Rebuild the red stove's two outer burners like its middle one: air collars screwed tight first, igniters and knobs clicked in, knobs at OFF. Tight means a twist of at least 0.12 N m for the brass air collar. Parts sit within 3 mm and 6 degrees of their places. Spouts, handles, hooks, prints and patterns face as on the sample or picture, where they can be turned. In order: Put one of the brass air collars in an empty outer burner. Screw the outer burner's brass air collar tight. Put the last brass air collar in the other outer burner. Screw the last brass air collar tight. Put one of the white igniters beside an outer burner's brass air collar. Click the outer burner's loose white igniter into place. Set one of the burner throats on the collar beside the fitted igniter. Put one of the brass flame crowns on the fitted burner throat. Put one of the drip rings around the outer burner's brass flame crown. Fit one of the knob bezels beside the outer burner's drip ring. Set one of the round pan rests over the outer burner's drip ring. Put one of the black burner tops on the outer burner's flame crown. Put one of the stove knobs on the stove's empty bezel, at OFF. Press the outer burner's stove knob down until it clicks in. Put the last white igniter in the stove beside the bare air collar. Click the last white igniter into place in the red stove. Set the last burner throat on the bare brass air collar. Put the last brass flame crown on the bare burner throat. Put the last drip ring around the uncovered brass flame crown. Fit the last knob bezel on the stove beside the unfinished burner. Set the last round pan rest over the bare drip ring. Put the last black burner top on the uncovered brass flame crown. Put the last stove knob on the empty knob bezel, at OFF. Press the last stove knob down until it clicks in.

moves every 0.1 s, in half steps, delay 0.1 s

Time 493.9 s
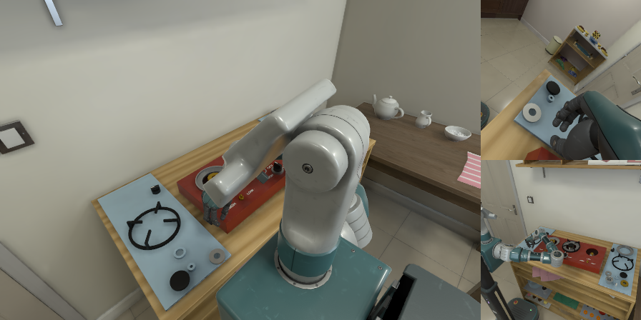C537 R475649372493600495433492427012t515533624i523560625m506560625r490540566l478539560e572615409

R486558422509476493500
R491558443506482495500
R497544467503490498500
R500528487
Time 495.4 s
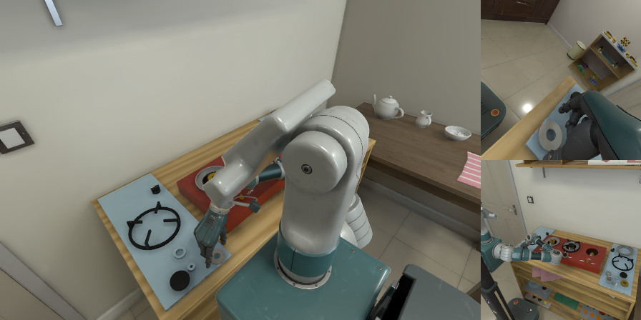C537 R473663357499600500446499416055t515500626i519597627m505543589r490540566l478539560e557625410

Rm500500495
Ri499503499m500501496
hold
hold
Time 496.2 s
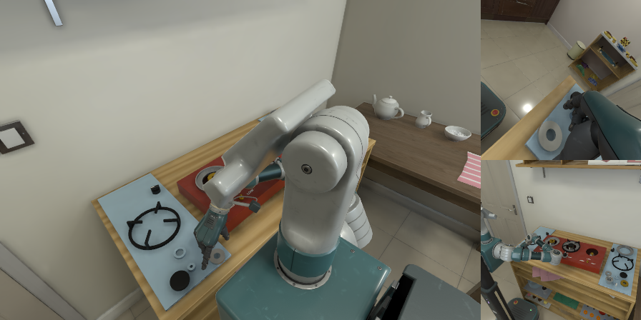C537 R473663357499600500446499416067t515491624i515603624m506544574r490540566l478539560e557625410

Rt500512496i500485496
Rt500512490i500486491
hold
Rt500503495i500496492
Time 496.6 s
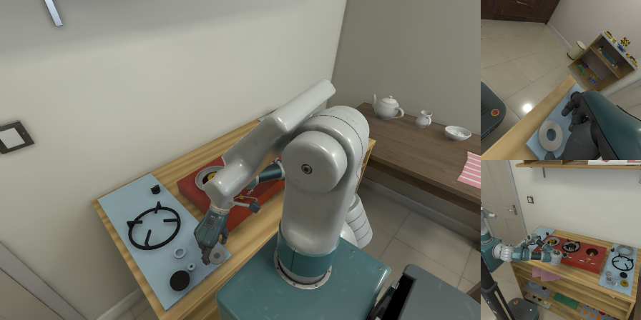C537 R473664357499600500446499416040t515509618i515584619m506544574r490540566l478539560e557625410

Rt500503497i500499499
Rt500508496i501493498m500500499r500501499l501500498
Rt500502497i500499500m500500501r500500501l501500500
R500502497t500505500i501494498m500500499r500500499l500500499
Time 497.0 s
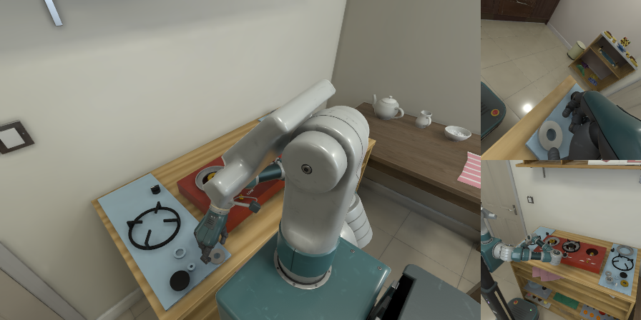C537 R473664357499600500446499416031t515515613i516579615m506544574r490540565l479539559e557625410

R500506497t500508500i501491497m500500497r500500497l500500498
R500508497t499497499i499502498m500500501r500500501l500500501
R500508497t500498499i500503500m500500501r500500501l500500501
R500510497t500493498i499507499m500500502r500500502
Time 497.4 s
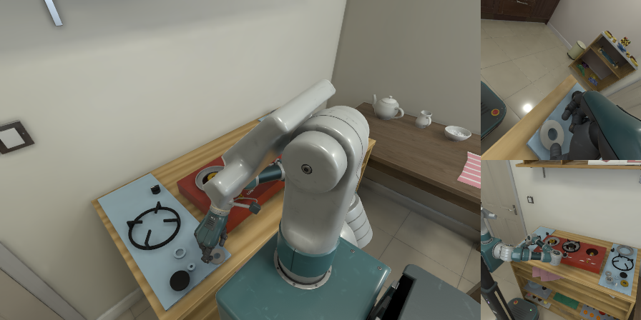C537 R473665357499600500446499416027t515517612i516576612m506543573r490540565l479539559e558626410

R500510497
R500508497
R500506497i500501500
R500504497
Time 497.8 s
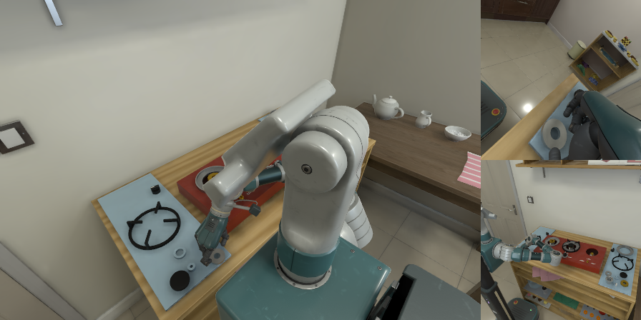C537 R473667357499600500446499416034t515513610i515580611m506544574r490540566l478539559e558627409

R500502497
R500502497
hold
hold
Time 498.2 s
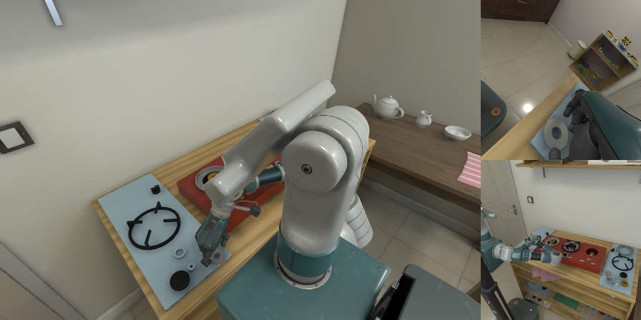C537 R473668356499600500446499416034t515513610i515581611m506544574r490540566l478539559e558627409

hold
R498502497
R498506497502500499500
R500508497
R500508497
R500510497
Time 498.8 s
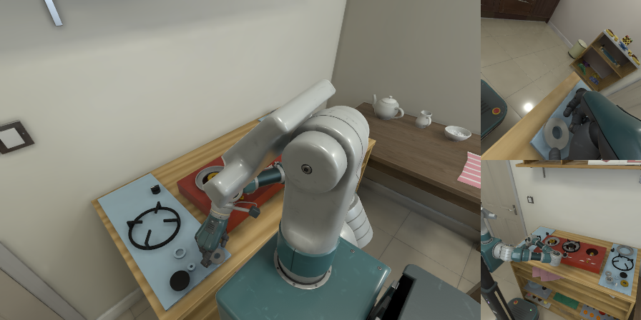C537 R473669357500600500446500416034t515513610i515581611m506544574r490540566l478539559e558627409

R499510496
R499508496
R500508497
hold
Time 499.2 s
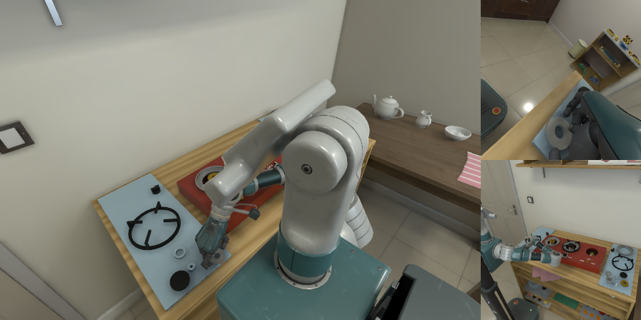C537 R473671356500600500446500416034t515513610i515581611m506544574r490540566l478539559e558628409

hold
hold
R500500497t501505496i501496496
Ri501495496
hold
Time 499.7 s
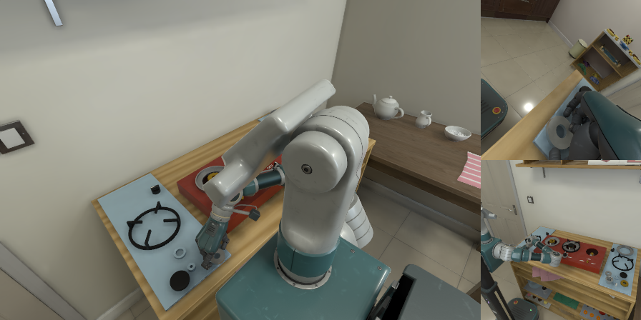C537 R473672356500600500446500416033t516514609i516580610m506544574r490540566l478539559e558629408

R500500497t500499500i500501500
Rt499501501i500498500m500500499r500500499l501500499
Rt499503501i500497500m500500497r500500497l501500497
Rt500504499i500496498
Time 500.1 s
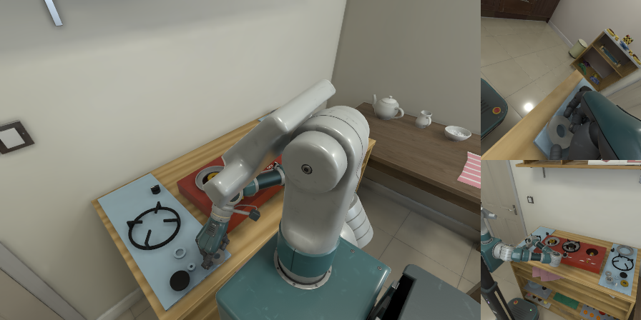C537 R473672356500600500446500416029t516516607i516578608m506544574r490540566l478539559e558629408

Rt501505498i501495498m500500497r500500497
R499502498t501505498m500500497r500500497l500500498
Rm500500497l500500498
Ri501494499m500500497r500500497l500501498
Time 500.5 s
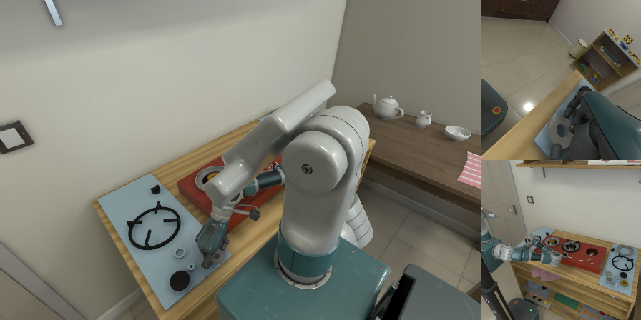C537 R473672357499600500446500416027t517518607i516577607m506544570r490540562l479539556e558629408

Rt499505499i500494499m500500497l501501498
hold
Rm500500497r500501498l500501498
R500500497
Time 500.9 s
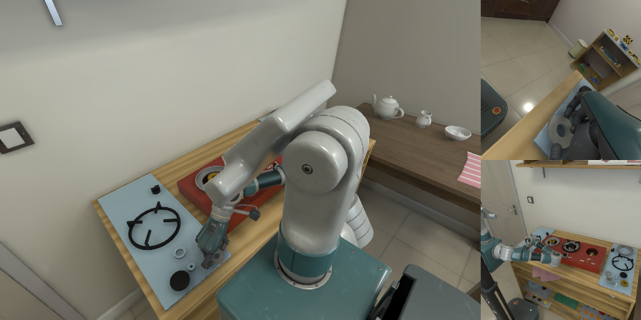C537 R473672357499600500446500416027t516518607i516577607m506544566r490540559l479540554e558629408

R500496497
R500490497m500501498r500501499l500501498
R500484497
R500472497500502500500
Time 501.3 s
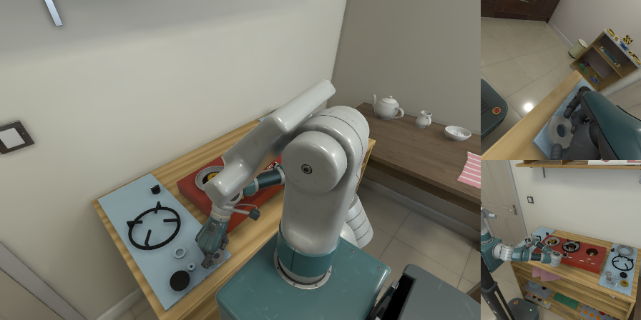C537 R473671357500600500446500416028t516518607i516577608m506544564r490541557l478541552e558628409

R500448497500504500500t501505499r499501499
R503430507499508498500
R512430528500510497500
R523438551499512496500
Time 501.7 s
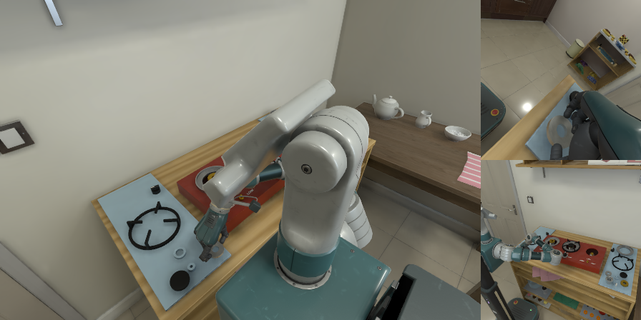C537 R473661357500600500443500418028t516518607i516577608m506545563r490542556l478542551e558624410

R532450569498514497500
R538464582498514497500
R540476588498516497500
R541484590498516497500
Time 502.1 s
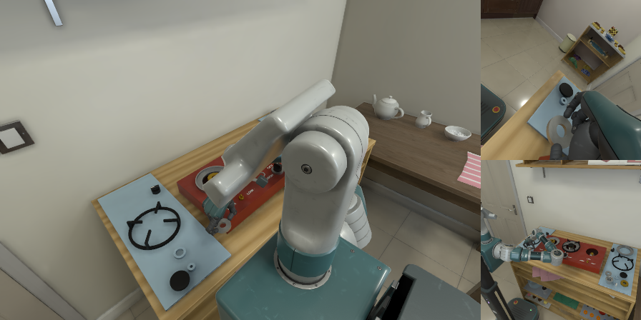C537 R480650372502600498435500424028t516518607i516577608m506545563r490542556l478542551e570616409

R542490592498514497500e559464481
R540496588498514497500
R536502581500512497500
R531508565500508497500
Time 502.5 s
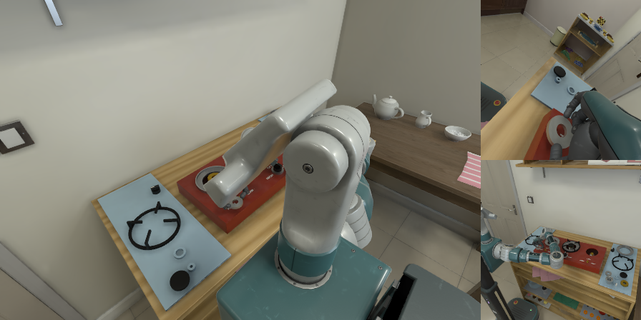C537 R489647392503600495426499432028t516518607i516577608m506545563r490542556l478542551e583609405

R521510542
R510508522502502499500
R503504507
hold
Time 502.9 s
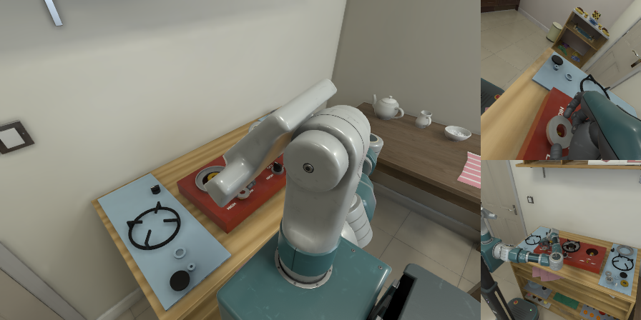C537 R494649403504600495424500435028t516518607i516577608m506545563r490542556l478542551e586608404

hold
hold
R499500496501500502500
R498500497502500503500
R496502498502500506500
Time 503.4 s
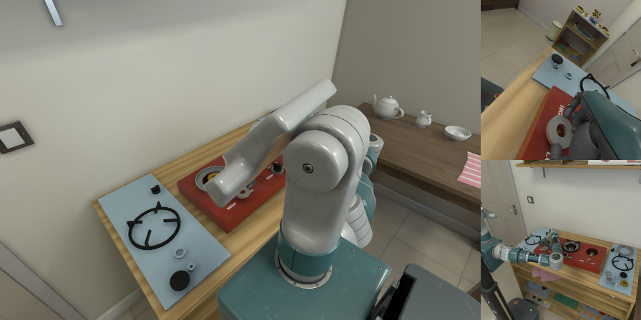C537 R494649403504600496424500435028t516518607i516577608m506545563r490542556l478542551e586608404

R493502498505500509500
R495504497503500507500
R498506497504500505500
R498508497502500503500
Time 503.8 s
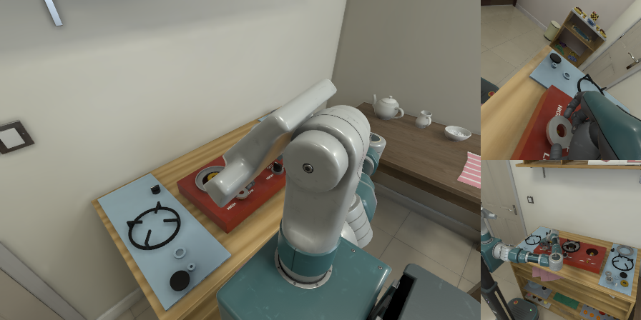C537 R493650403499600498424498435028t516518607i516577608m506545563r490542556l478542551e587607403

R498508497
R500510497
R500510497
R500510497
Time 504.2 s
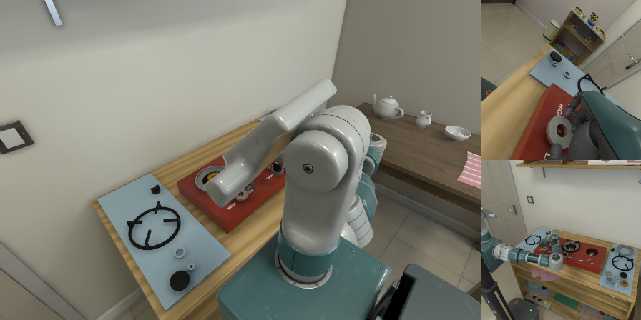C537 R493652403497600499424497435028t516518607i516577608m506545563r490542556l478542551e588607402

R499508496
R500508497
R500510497
R500510497
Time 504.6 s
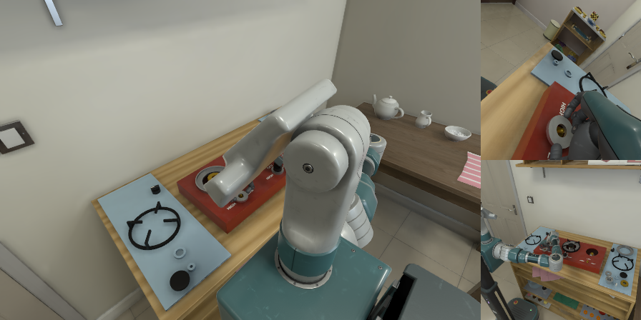C537 R493655403497600499424497435028t516518607i516577608m506545563r490542556l478542551e588608402

R500508497t499506498r500501499
hold
hold
Rt500503499i501496499
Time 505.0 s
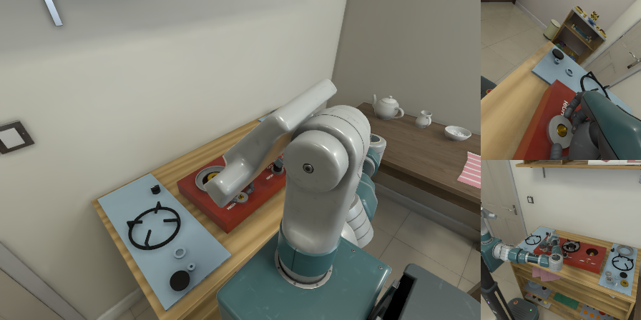C537 R493656404497600499424497435028t516518607i516577608m506545563r490543556l478542550e588608402

R499498496t501500500i500499500
R499496496t500499500i500501500
R499492496t500498501i500502501
R500488497t499497501i499503502
R499482498t499495504i499504505m500500502r500499502l500499501
R495468497500502500500i499502504m500499506r500497503l500499503
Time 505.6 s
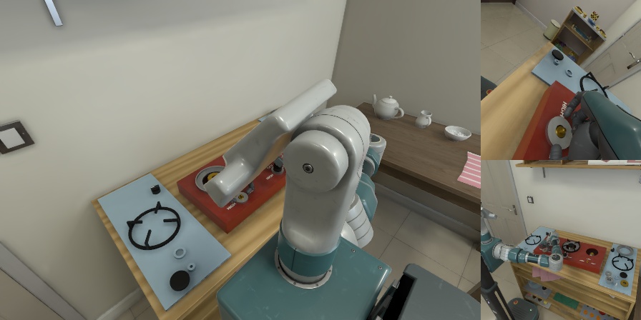C537 R493655403497600499424497435031t516516608i516579609m506545563r490543556l478542550e588608402

R485458494498506501500i500501502r500498506l501497504
R463462486497514502500m500500506r500499504l501498505
R438474480497520505500m500500506l500499503
R419488475498526507500r500501504l500500502
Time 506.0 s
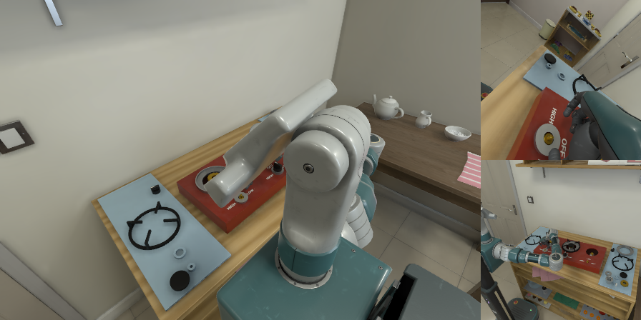C537 R489648402496600498420496440035t515512611i515581612m506544569r490540561l479539555e586608404

R409496473498530507500l500500502
R405502471496532508500m500500501e445518521
R405508471496532508500r500500502l501500502e441520519
R408510471497532510500l501500502
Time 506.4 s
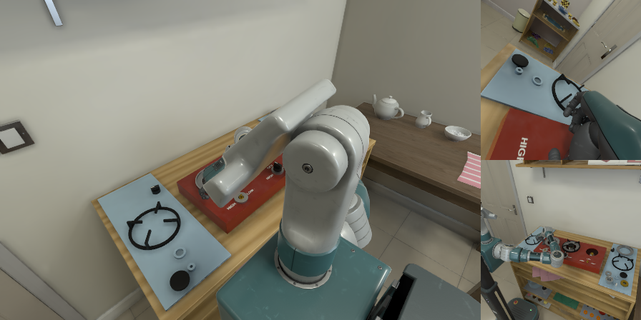C537 R469647397491600497410490458035t515512611i515581612m506544574r490541565l478539557e574613408

R407514470497532510500r500499501
R407516470499530508500
R409520470499530508500
R418522474499528508500
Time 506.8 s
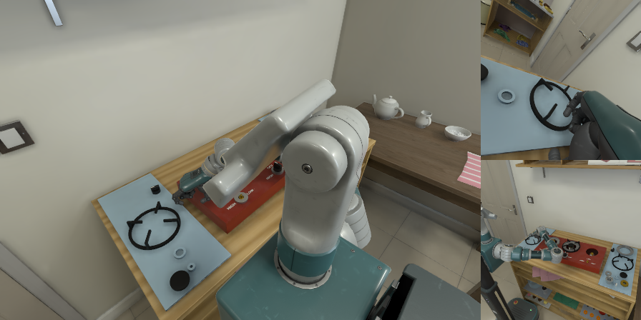C537 R449649392484599497403484480035t515512611i515581612m506544574r490540566l479539559e558619411

R430522477501522507500
R452520485501514504500
R474516490
R491508495
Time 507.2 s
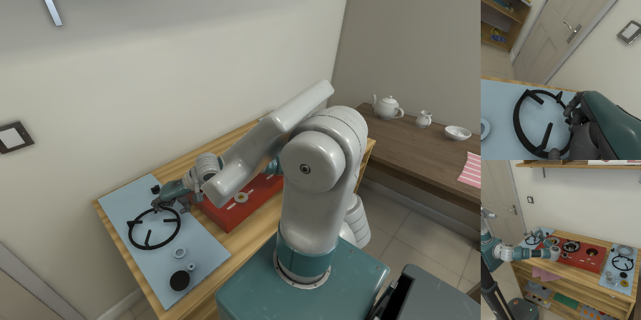C537 R433654387479598499402479496035t515512611i515581612m506544574r490540566l479539559e545626411

R498502497
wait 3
Rt500498503i499503504
Rt501492509i499511510
Rt501484512i500519511
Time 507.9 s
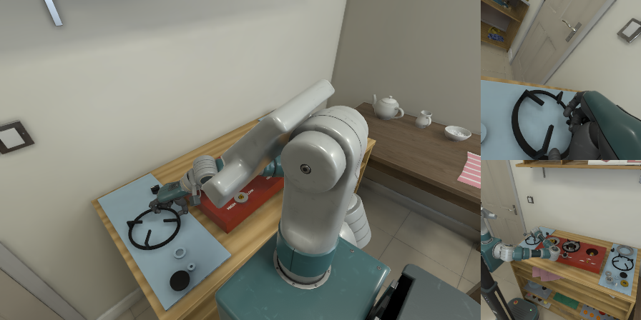C537 R432655387479598500402479497036t515512612i515582613m506544574r490540566l479539559e543627410

Rt500480508i501516507
Rt499484503i501508503
Rt501493501i501505500
Rt499497500
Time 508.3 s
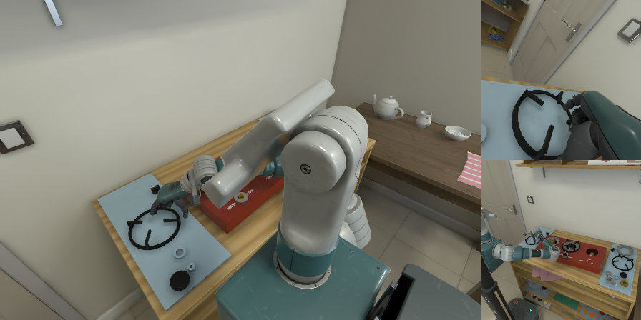C537 R432655387479598500402479497067t516491623i515603624m506544574r490540566l479539559e543627410

hold
Rt499506501i500497501
Rt500511501i500491501
Rt500511501i499489502
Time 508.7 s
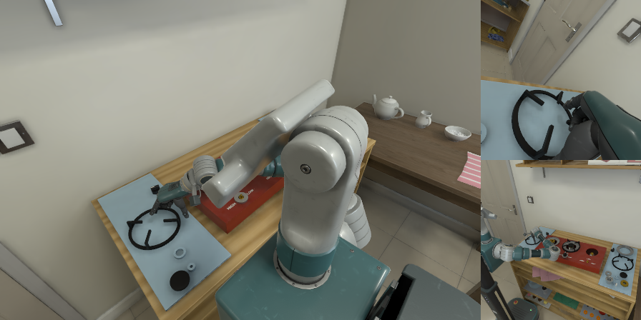C537 R432655387479598500402479497066t515492624i515603624m506544574r490540566l479539559e543627410

Rt500512500i500488500
Rt500505500i500495500
Rt500511501i500489501m500500499r500500499l500500499
Rt500502500i500499500m500500501r500500501l500500501
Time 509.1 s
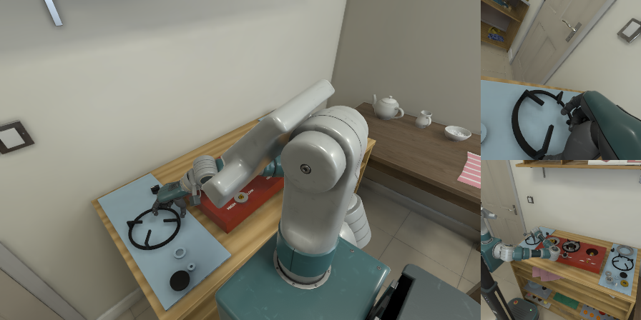C537 R432655387479598500402479497048t515504625i515590626m506544574r490540566l479539559e543627410

Rt500503500i500497500r500500501
Ri500500499m500500501l500500501
Rt500506500i500494500m500500499r500500499l500500499
Rt501524497i502477498m500500497r500500497l501500497
Rt500502500i500496500m501500500r500500499l501500500
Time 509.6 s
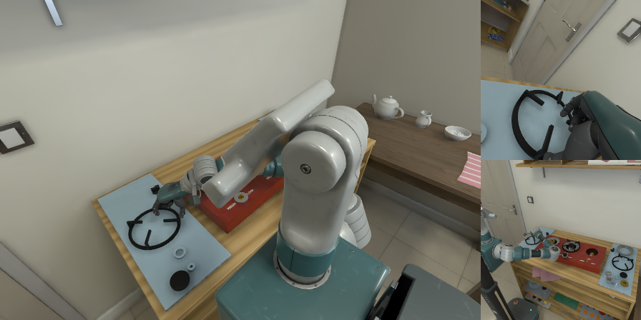C537 R432655387479598500402479497040t515509625i515585626m506544574r490540567l478539560e543627410

Rt500493500i500507500m500500501l500500501
Ri499514500
R501498494r500500501
R501498494501500502500
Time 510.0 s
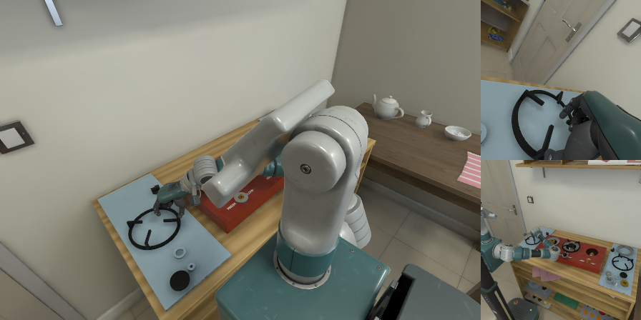C537 R432655387479598500402479497038t515511625i515584626m506544574r490540566l479539560e543627410

hold
hold
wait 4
R500500497
R502504496500502500500
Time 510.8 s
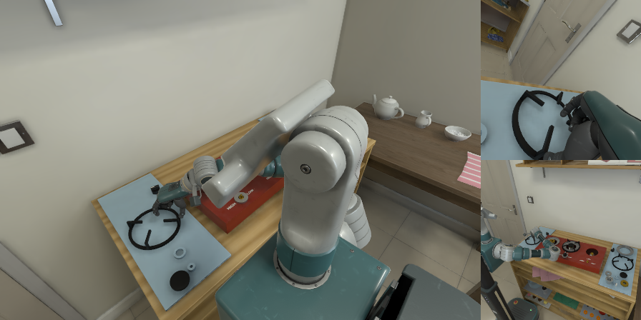C537 R432655387478598500402478497041t515509625i515586625m506544574r490540566l478539560e544627410

R502508496
R500510497
R499510498
R499510496
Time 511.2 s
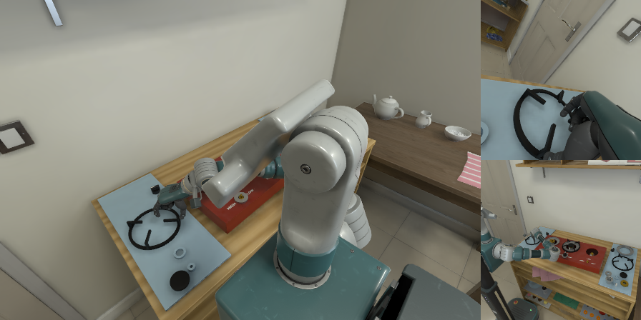C537 R432657387478598500402478497041t515509625i515586625m506544574r490540566l478539560e544628410

R499510496
R500510497
R500510497
R500510497
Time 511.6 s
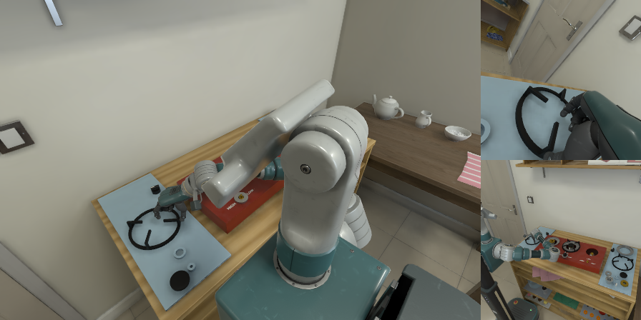C537 R432659387479598500402479497041t515508625i515586625m506544574r490540566l478539560e544629410

R500508497
R500508497
R500510497
R500510497
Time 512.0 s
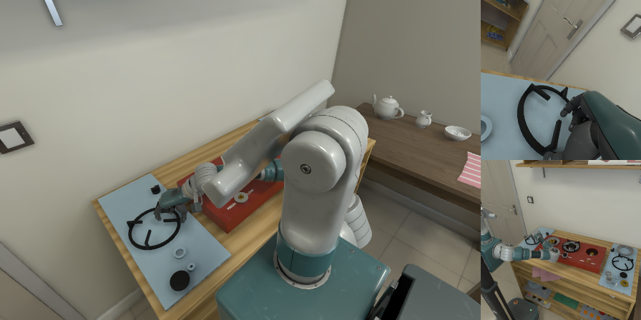C537 R432661387478598500402478497041t515509625i515586625m506544574r490540566l478539560e544630409

R500510497
R500510497
hold
hold
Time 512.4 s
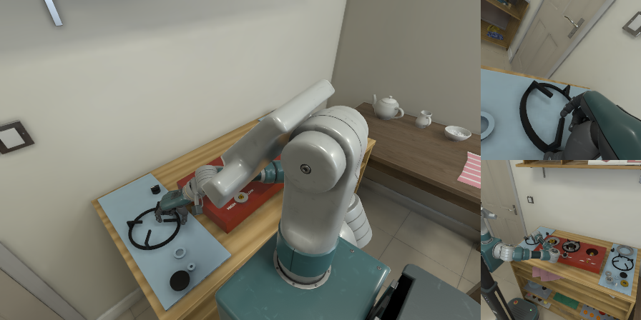C537 R432664387479598500402479497041t515508625i515586625m506544574r490540566l478539560e545631409

R499500498
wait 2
R500498497t500505500i500494500
hold
Rt500505500
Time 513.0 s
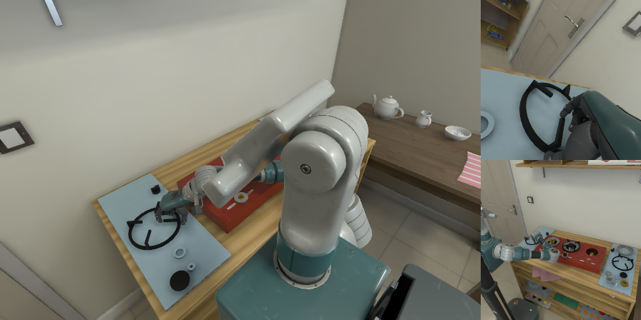C537 R432664387478598500402478497037t515511625i515583625m506544574r490540566l478539560e545631409

Rt500503500i500495500
Rt500503500i500495500
Rt500502500i500497500
Rt501510499i501489499m500500498r500500498l501501498
Rt501519497i502482497m500500497r500500497
R500494497t501521496i502479496m500500497l501500497
R500482497t501523495i502477495m500500497r500500497l501500497
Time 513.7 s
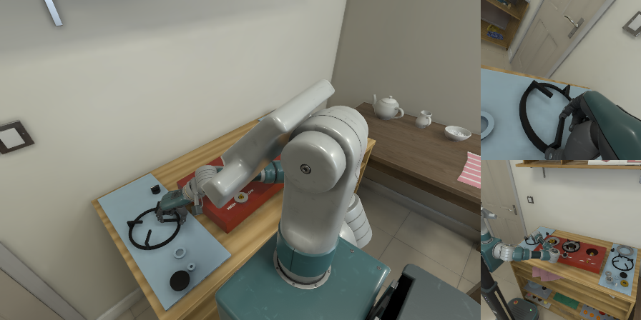C537 R432664387479598500402479497031t515515625i516578625m506544572r490540564l479540558e545631409

R499472496m500500497r500500497
R499468496m500500497r500500497l500500498
R499474496m500500497r500500497l500500498
R500484497501500502500
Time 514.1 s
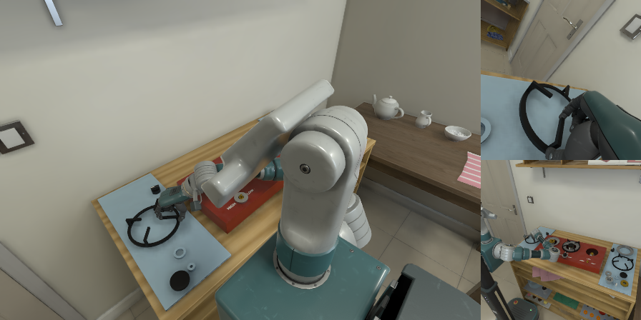C537 R432659387479598500402479497031t515515624i515578625m506544568r490540561l479540555e544629409

Rt502522496m500500497r500501497l500501498
hold
Rm500500497l500501498
R500492497m500501498r500501498
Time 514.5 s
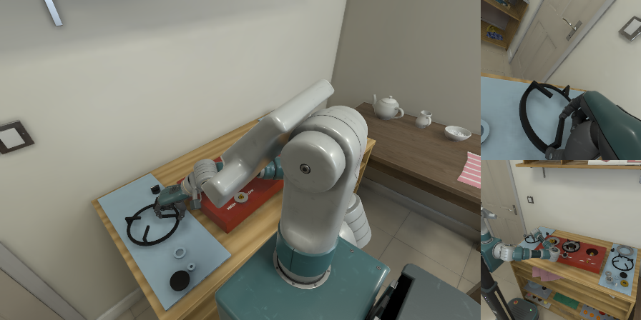C537 R432658387479598500402479497031t515515624i515578625m506544565r490541558l479540553e544629410

R500482497
R507466502
R517452512m500501499r499501499l500501499e519470511
R535446528e540462512
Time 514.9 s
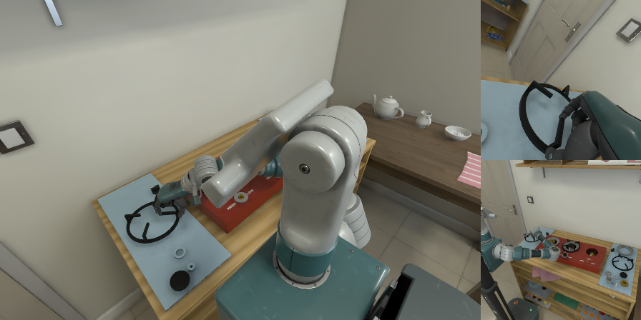C537 R433653387479598500402479497031t515515624i515578625m506545563r490542556l478541552e544627410

R555452543500502503500e566466506
R570460552e581468499
R573470557500502503500e585466494
R573478557
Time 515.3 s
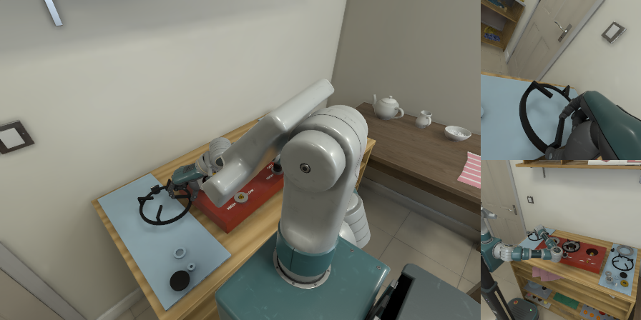C537 R445644398478598501402478498031t515515624i515578625m506546563r490542556l478542551e556619412

R573482559501502502500
R574488561501502502500
R576490560
R577494558500502503500
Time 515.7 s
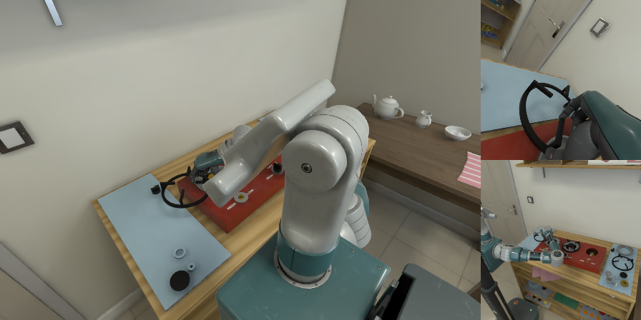C537 R462641411477597501403477500031t515515624i515578625m506546563r490542556l478542551e575613408

R576496560
R569500555501502502500
R559502548
R545506533500502500500
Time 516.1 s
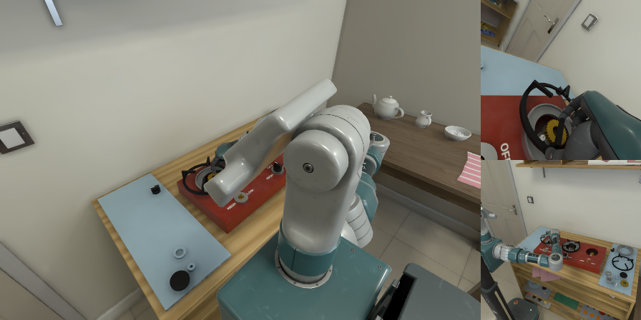C537 R478641424476597502403476501032t515515624i515578625m506546563r490542556l478542551e589606402

R529508520
R515504509
R504500502
hold
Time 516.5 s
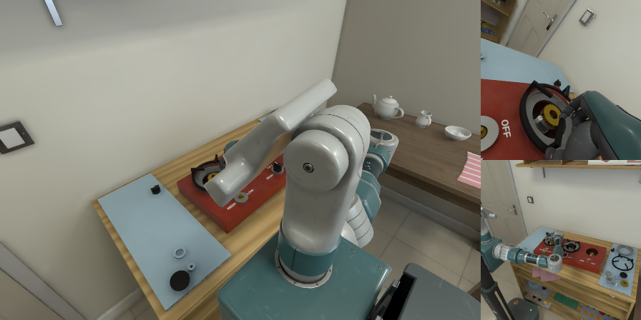C537 R483642429476597502403476502032t516515624i515578625m506546563r490542556l478542551e593604399

hold
hold
R499498496
R499502496501498502500
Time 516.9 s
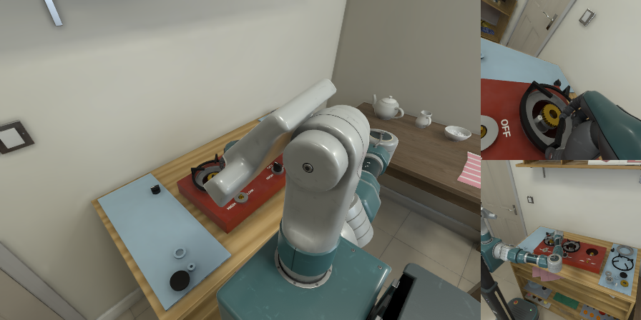C537 R483642429477597502403477502032t516515624i515578625m506546563r490542556l478542551e593604399

R499506496503498500500t500522496r500501500
R499506496503498500500
R498506494503498500500
R499506496
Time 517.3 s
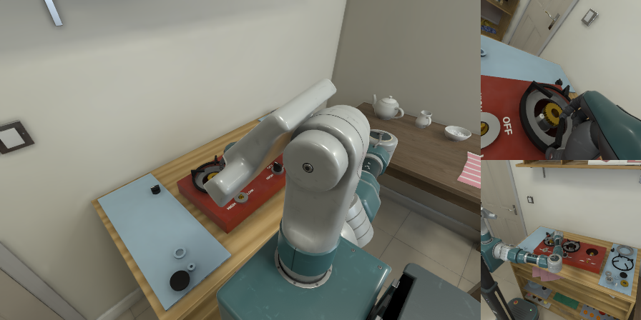C537 R483644429477597503403477500031t514515624i515578625m506546563r490543556l478542551e593604399

R499506496501498502500
R499506496
R499508496
R500508497
